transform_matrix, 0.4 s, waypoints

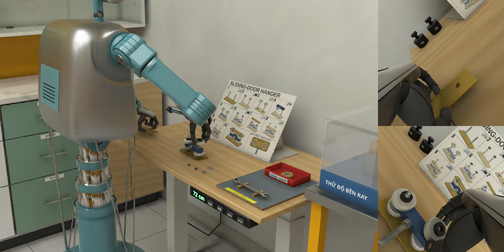R 423 -155 78, 0 0 -100, 99 17 0, 41, tips 15 19 124, 21 75 125, 4 75 125. L 406 231 18, 0 -1 -100, -100 1 0, 17, tips 17 -25 106, 17 -68 108, 6 -45 63. Base. Camera -743 -1645 749, 57 76 -31, 80 -60 0
right matrix: -0.172 0.985 0.003 0.423 0.985 0.172 0.001 -0.155 0.000 0.003 -1.000 0.078; gripper: 0.041; thumb: 0.015 0.019 0.124; index: 0.021 0.075 0.125; middle: 0.004 0.075 0.125
left matrix: -0.013 -1.000 -0.002 0.406 -1.000 0.013 -0.008 0.231 0.008 0.002 -1.000 0.018; gripper: 0.017; thumb: 0.017 -0.025 0.106; index: 0.017 -0.068 0.108; middle: 0.006 -0.045 0.063
base: 0.000 0.000 0.000

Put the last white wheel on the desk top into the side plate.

right matrix: -0.172 0.985 0.001 0.421 0.985 0.172 -0.001 -0.155 -0.001 0.001 -1.000 0.077; gripper: 0.026; thumb: 0.014 0.034 0.121; index: 0.020 0.065 0.123; middle: 0.004 0.068 0.124
left gripper: 0.002; thumb: 0.016 -0.030 0.104; index: 0.018 -0.059 0.105; middle: 0.006 -0.044 0.064
